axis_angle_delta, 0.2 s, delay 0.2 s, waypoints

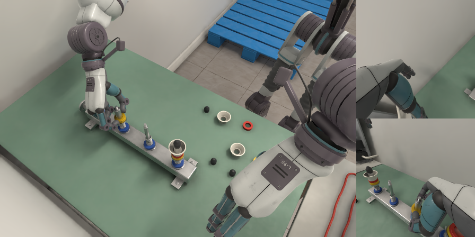R 756 -196 119, -25 33 -91, 87 50 -6, 16, tips 24 32 133, 26 82 136, 9 55 81. L 729 242 322, 0 0 -100, -100 0 0, 119, tips 21 13 152, 30 -130 154, 6 -130 154. Base. Camera 900 271 794, -35 -43 -83, -77 64 -2

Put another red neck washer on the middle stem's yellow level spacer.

right position: 0.0 0.0 0.0; gripper: 2.7; thumb: 0.0 -0.8 0.1; index: -0.1 0.9 0.0; middle: 0.0 -0.1 0.5
left position: 0.0 0.0 0.0
base: 0.0 0.0 -0.1
